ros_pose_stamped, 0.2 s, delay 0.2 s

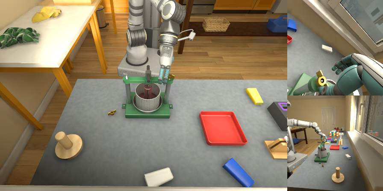R 429 225 200, 0 0 -100, 100 -4 0, 46, tips 18 9 105, 18 68 106, 3 68 105. Base. Camera 868 256 576, -65 -17 -74, -25 97 0
pose: {position: {x: 0.4289, y: 0.2254, z: 0.2001}, orientation: {x: -0.722, y: -0.691, z: -0.003, w: 0.001}}
gripper: {position: 0.0460}
thumb: {thumb_x: 0.0181, thumb_y: 0.0091, thumb_z: 0.1045}
index: {index_x: 0.0178, index_y: 0.0676, index_z: 0.1058}
middle: {middle_x: 0.0029, middle_y: 0.0678, middle_z: 0.1054}
base: {forward: 0.0000, left: 0.0000, turn_left: 0.000}

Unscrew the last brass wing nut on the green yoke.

pose: {position: {x: 0.4126, y: 0.2404, z: 0.1976}, orientation: {x: -0.728, y: -0.686, z: -0.001, w: -0.001}}
gripper: {position: 0.0451}
thumb: {thumb_x: 0.0107, thumb_y: 0.0105, thumb_z: 0.1046}
index: {index_x: 0.0178, index_y: 0.0677, index_z: 0.1058}
middle: {middle_x: 0.0030, middle_y: 0.0671, middle_z: 0.1054}
